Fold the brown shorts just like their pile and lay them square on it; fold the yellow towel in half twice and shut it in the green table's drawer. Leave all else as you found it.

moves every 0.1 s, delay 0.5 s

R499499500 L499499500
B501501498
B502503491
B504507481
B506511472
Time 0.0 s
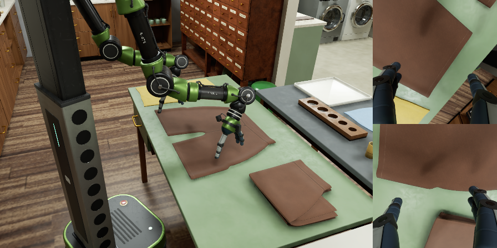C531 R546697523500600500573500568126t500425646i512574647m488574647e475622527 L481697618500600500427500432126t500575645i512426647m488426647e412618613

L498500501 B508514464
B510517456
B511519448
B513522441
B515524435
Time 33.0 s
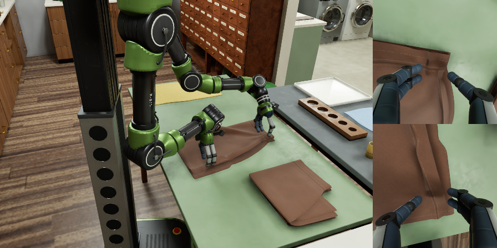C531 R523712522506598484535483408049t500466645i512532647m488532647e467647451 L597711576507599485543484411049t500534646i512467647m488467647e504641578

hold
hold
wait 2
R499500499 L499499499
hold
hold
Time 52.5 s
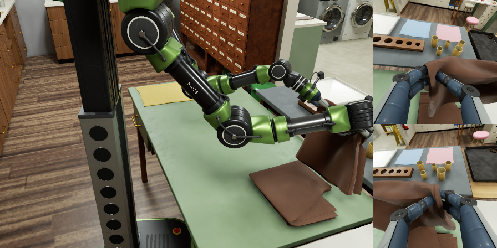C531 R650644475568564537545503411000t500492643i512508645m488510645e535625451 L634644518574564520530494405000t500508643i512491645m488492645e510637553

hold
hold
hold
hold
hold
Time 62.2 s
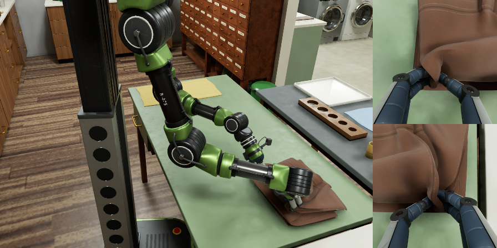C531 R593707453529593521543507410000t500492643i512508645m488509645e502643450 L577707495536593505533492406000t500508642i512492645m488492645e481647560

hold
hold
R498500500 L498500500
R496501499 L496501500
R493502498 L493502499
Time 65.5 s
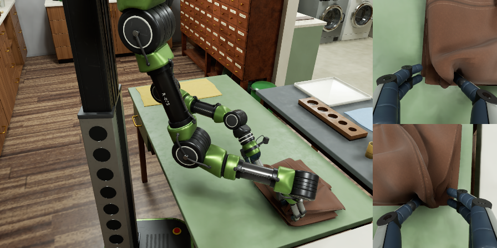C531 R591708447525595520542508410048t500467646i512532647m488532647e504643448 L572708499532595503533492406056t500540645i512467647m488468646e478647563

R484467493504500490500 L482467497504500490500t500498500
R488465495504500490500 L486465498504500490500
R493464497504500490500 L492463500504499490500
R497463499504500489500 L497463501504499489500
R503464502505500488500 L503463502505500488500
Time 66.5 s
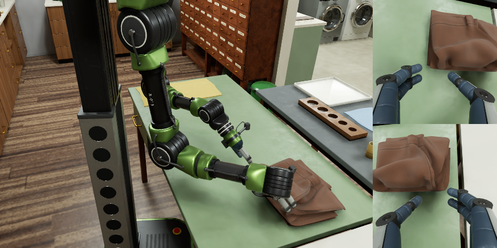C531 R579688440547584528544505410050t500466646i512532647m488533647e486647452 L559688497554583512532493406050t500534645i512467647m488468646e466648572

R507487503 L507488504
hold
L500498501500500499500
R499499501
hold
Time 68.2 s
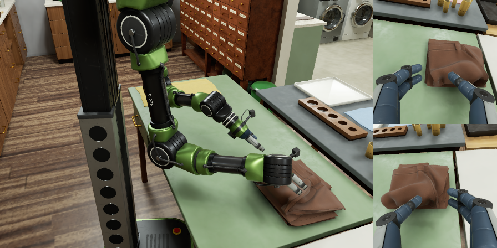C531 R587676446560574531543503410050t500466646i512533647m488533647e485647453 L569676497565573519532496405050t500534645i512467647m488468646e470648567

R505524512495503510500 L509525497497499511500
R507524511495501510500 L510525499496500511500
R509524510495500511500 L510524501496500512500
R510524510495500513500 L511523502495500513500
R513522508495500513500 L512523505495500513500
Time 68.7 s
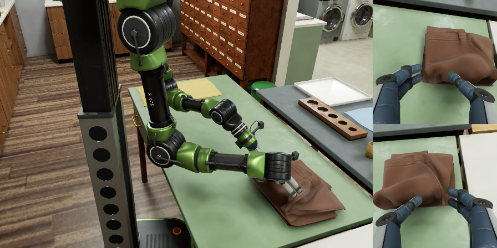C531 R587686452553582523538502408050t500466646i512533647m488533647e484647455 L572686493555581520535499406050t500534645i512467647m488468646e476647562

R515521505495500512500 L513522507494500512500
R514517502495500510500 L511517508495500510500
R512512501496500508500 L508512508496500508500
R507506500498500505500 L504506506498500505500
hold
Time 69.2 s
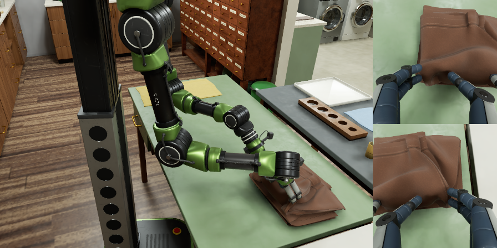C531 R591699457537592515536501407050t500466646i512533647m488533647e494646454 L577698492537592515535501406050t500534645i512467647m488468646e485646556

hold
Rt500501499
hold
Rt500502499
R501500501 L500501502500500501500
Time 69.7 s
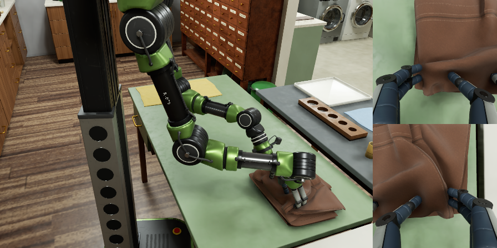C531 R596705457525596510536501407051t500465646i512533647m488533647e504643453 L581705495525596510535500406050t500535645i512467647m488468646e489645555

R501501500499500501500 L501502502
R502502500 L501503503500500501500t500498501
R503503499499500502500t500501500 L502504504499500502500
R504503499499500502500 L502504505
R504503499499500502500t500502501 L502505505499500502500
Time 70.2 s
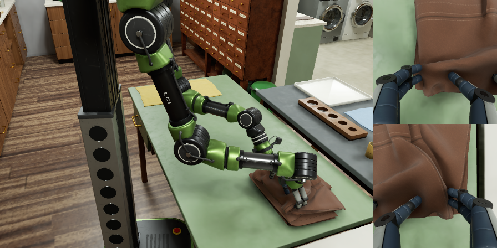C531 R596705457524596510536501407050t500466645i512533647m488533647e504643453 L581705495525596510535500406051t500535645i512467647m488468646e489645555

R504504499499500502500 L502505505500500502500
R504504499 L502505505500500502500t500496499
R503504499499500501500t500504500 L502505504500500502500
R502503499499501501500t500506499 L501505504t500495499
hold
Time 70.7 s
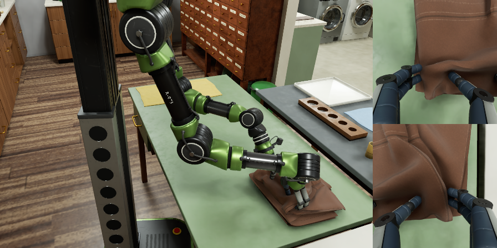C531 R598707457522597509536501407052t500464645i512533647m488533647e508642452 L582706496522597508535500406052t500536646i512467647m488468646e491644555

R501501499t500507499 Lt500494499
R501500499499500500500t500507499 Lt500496499i500501500m500501500
Rt500508499 Lt500494499i500503500m500503500
Lt500491498i500506499m500506499
Rt500508499 Li500506499
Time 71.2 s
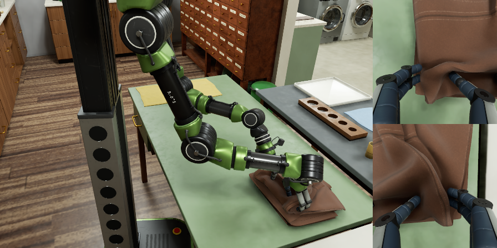C531 R599708457520598509536501407053t500463646i512533647m488533647e510641452 L583707497520598507535499406052t500537646i512467647m488468646e492644555

Rt500509499
Lt500493500i500501500
Rt500510499 Lt500494500i500499500m500500501
Lt500495500m500499501
Rt500510498 Lt500495500i500498501m500498501
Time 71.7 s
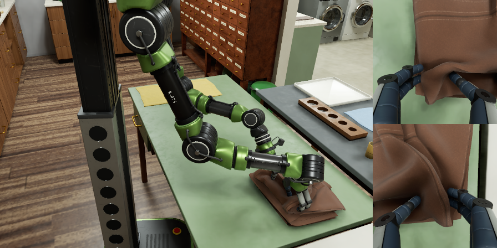C531 R599708457519598509536501407052t500464646i512533647m488533647e511640452 L583707497520598507535499406049t500536645i512471646m488471646e492644555

Rt500510498 Lt500496500i500498501
hold
Li500499500m500499500
R498498498i500501500 L497500502i500499500m500499500
R495494496500500498500 L494497501502499499500t500496500i500498500m500497500
R493488495500501496500 L492490500503499498500i500497500m500497500
R493479496501501494500 L492482500504499496500m500497500
R495473498501501492500 L495474500504500494500t500496500
R500469501502500491500t500505499 L500471503504500492500t500494499
R506470504503500491500 L506471506504500491500
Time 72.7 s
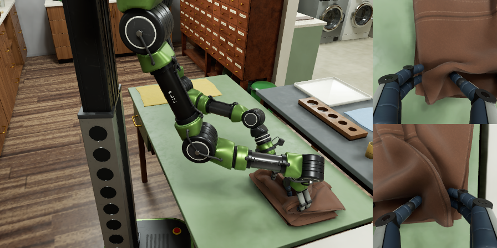C531 R599708457519598509536501407050t500466645i512533647m488533647e511640452 L583707497520598507535499406051t500538646i512470647m488471647e492644555

R512472506503500491500t500504500 L511473508504500491500t500493499
R517478509503500492500t500505500i500498500m500499500 L517478510504500492500t500496499i500502500m500502500
R521485512503500492500 L522486512504500492500t500491498i500506499m500507499
R523492515503500493500t500503500 L526492513503500493500t500497500i500502500m500502500
R524496518502501494500t500506499i500496499m500496500 L528496514502499495500t500489498i500507499m500507499
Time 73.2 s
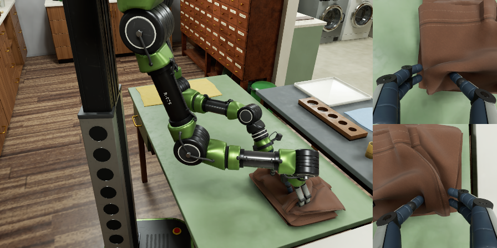C531 R597700456528596510535500406047t500469645i512533647m488533647e504643452 L581700497527596511536501407054t500538646i512468647m488468647e488645556

R524498519501501495500t500501500i500499500m500499500 L529498514502499496500t500498500i500501500m500501500
R523499521501500496500t500506498i500496499m500496499 L529499514501500496500t500490498i500507499m500507499
R521499520501500497500t500511497i500492498m500493498 L527499513501500496500t500498500i500501500m500501500
R517498517t500513497i500490498m500490498 L522499510t500493499i500505499m500506499
R511499512501500498500t500497501i500500501m500500501 L515498507501500498500t500500501i500497501m500496501
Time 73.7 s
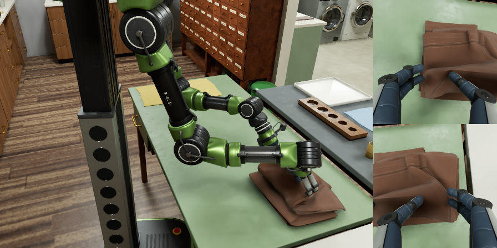C531 R606691461539591515535500406047t500468646i512532647m488532647e506642453 L590692501539591516536502407048t500536645i512471646m488471646e490644555

L507499504
Li500496501
Rt500496501
hold
R499499501i500501500
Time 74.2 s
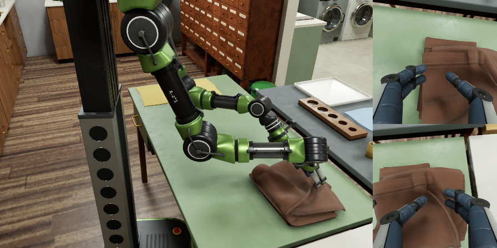C531 R616691469543589516535500406026t500480643i512523645m488523645e512640454 L602692506542589518536501407034t500528644i512476645m488477646e496643554

hold
hold
R500501498t500501500i500499500m500499500 L499501500499500501500
R502503495500501501500 L499503499499500502500
R505506491t500504499i500497499m500497499 L499506499498500504500
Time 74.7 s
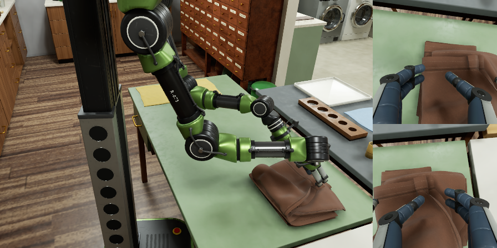C531 R617691470544588517535500406040t500471645i512528647m488528647e512640454 L603692507543588518536502407040t500529645i512473646m488472647e497642554

R507508488500502502500t500503500i500498500m500497500 L499508499497500506500
R508509486500502502500t500504499i500496499m500497499 L499510499497500507500
R508510486501502502500t500502500i500498500m500498500 L499510498496500507500
R508511487501502502500t500504499i500497499m500497499 L499511498496500507500
R507512488501502503500t500502501i500498501m500498501 L499511498496500508500
R507513489500503503500t500503500i500498500m500498500 L499512499496501508500
R507514490500503503500t500508498i500493499m500494499 L500513499496501509500
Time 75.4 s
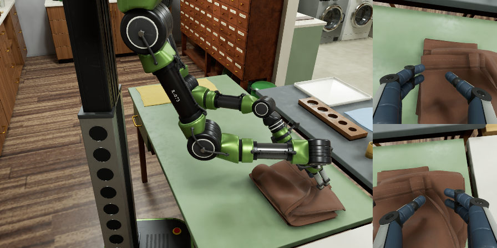C531 R619694466543589516533501406034t500474645i512525646m488525646e516638453 L603694506538591516536501407040t500529645i512472646m488472647e499642554

R506516492t500501500i500499500m500499500 L499513499496500508500
R506517493500502502500t500504499i500496499m500497499 L499513499497500508500
R505517494500502502500t500497502i500501501m500501501 L499513500497500507500
R504517495500502502500t500498501m500501501 L499513500497500507500
R503514498500502502500m500500501 L499511501497500506500
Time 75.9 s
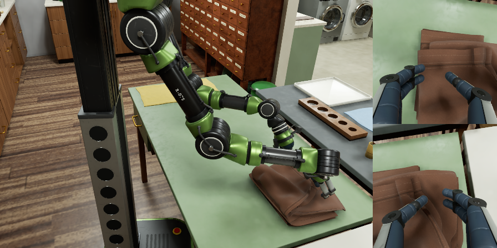C531 R622699461540590516531503405028t500478645i512522647m488523646e521635451 L603699505529595512536501407040t500529645i512472646m488472647e503640553

R501511500 L499507500498500504500
R500506501
L499501501499500501500
Rm500502501 L499500501
R499503502
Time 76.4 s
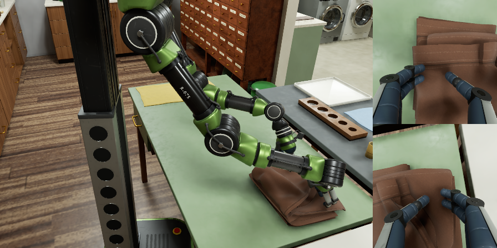C531 R625706457537592515527505404023t500480645i512520646m488520646e528631448 L603705504517598507535500406040t500529645i512472646m488472647e508637552

Rm500502502 Li500499500
Rm500503502
hold
Rm500504503 L501500501
L502500502
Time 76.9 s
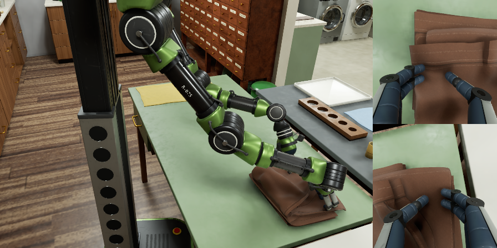C531 R626709457537592514526504404024t500479645i512520647m488519645e530629448 L603707504513599505535500406040t500529645i512472646m488472647e511636551

Rm500504503 L504500503
L506500503
Rm500505503 L507500503
L508500503
L507500504
Rm500506503 L507500504
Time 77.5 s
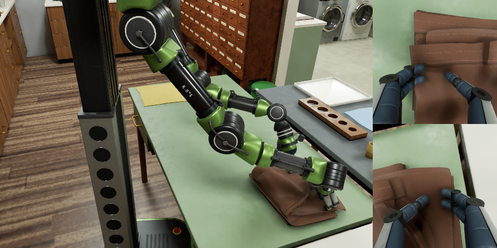C531 R626709457537592514526504404023t500479645i512520647m488519646e530629448 L603707504513599505535500406040t500529645i512472646m488472647e511636551

L507500504t500500501
L507500503
Rm500506503 L507500503
L507500503
Rm500507503 L507500504
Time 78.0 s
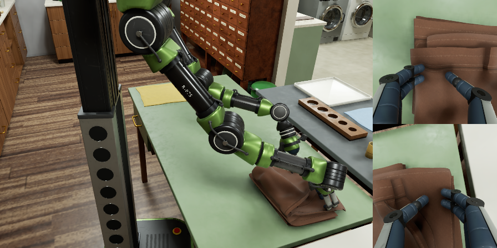C531 R626709457537592514526504404024t500479645i512520647m488519646e530629448 L606707505513599505535500406040t500529645i512472646m488472647e514634551

L507500504
L507500504
L508500504t500500499
Rm500508502 L507500503
L505501503
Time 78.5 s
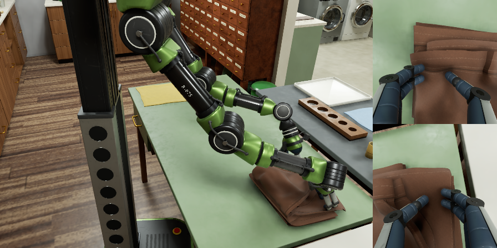C531 R626709457536592514526504404024t500479645i512520647m488519647e530629448 L609707507513599505535500406040t500529646i512472646m488472647e517633551

hold
Rm500508503 L501500501
hold
hold
hold
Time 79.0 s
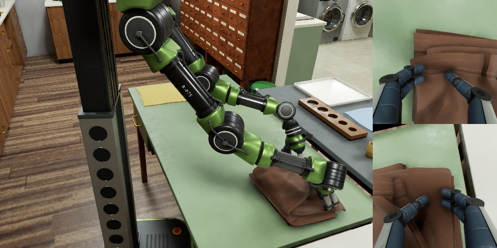C531 R626709457536592514526504404024t500479645i512520647m488519646e530629448 L612708508513599504535500406040t500529645i512472646m488472647e520631551

L499496501499500500500t500501501
L499493501497500500500m500501500
L498488503495499499500t500497499i500503499m500503499
L496485505492499499500t500492498i500506499m500507499
Rm500508504 L494486508489498498500t500487496i500510498m500510498
L494489510486498497500t500491498i500507499m500507499
L493494512484498496500t500504502i500498501m500497501
Rm500509503 L493498514483498496500t500507503
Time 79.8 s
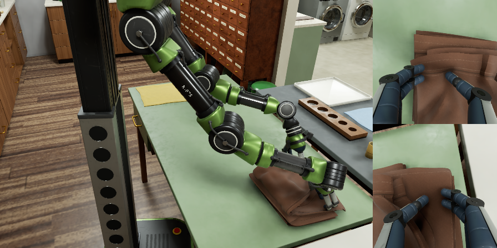C531 R626709457536592514526504404024t500479645i512520647m488520646e530629448 L613706508513599503535498406041t500530646i512472646m488472647e519631552

L492500516482498495500m500495501
L492501517482497495500i500499501
L492501518482497494500
L493500517482497494500
L493501515481497494500m500501500
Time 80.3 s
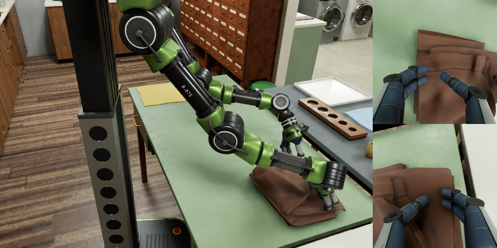C531 R626708457536592514526504404024t500479645i512520647m488520647e530629448 L611701511517598487537482409023t500519643i512479645m488480645e513636557

L494502512481497495500
L496506507483497495500
L498510503485497495500
L500514500487498495500
L502515497490498496500
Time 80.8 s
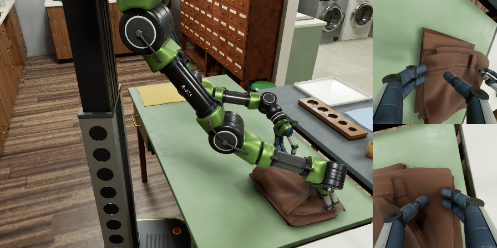C531 R626708457536592514526504404024t500479645i512520647m488520647e530629448 L608701517525589463538455419033t500526646i512476647m488475646e503641564

L504511492493498498500
L505506487497499499500
L507501484
L507500483
Rm500509502 L507500485
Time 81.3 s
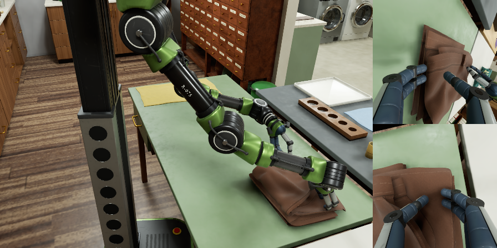C531 R626708457536592514526504404024t500479645i512520647m488520647e530629448 L606705520534574442536433436033t500526646i512476647m488476646e502642568

L505500488
hold
L501500497
hold
hold
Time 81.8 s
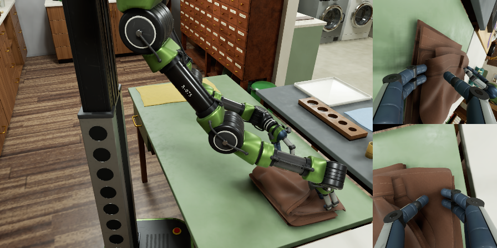C531 R626708457536592514526504403024t500479645i512520647m488520647e530629448 L609707515536571439536430439033t500526646i512476647m488476646e506640566

Rm500508503 Lm500499500
Li500500499
hold
L500500499
hold
Rm500508504 Li500500501
Lm500500501
